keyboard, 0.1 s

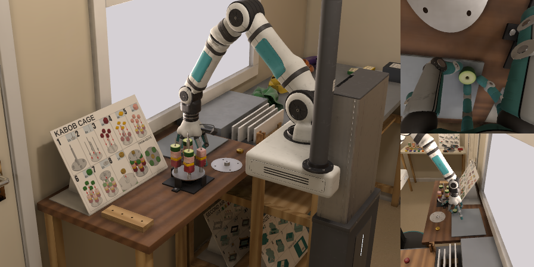R -35 1032 2123, 0 100 0, -99 0 -15, 40, tips 0 -27 147, 113 -37 129, 17 22 146, -16 23 147, -112 -36 129. Base. Camera 1918, 0 41 91, 100 0 0

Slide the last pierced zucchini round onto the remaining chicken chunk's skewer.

> x10
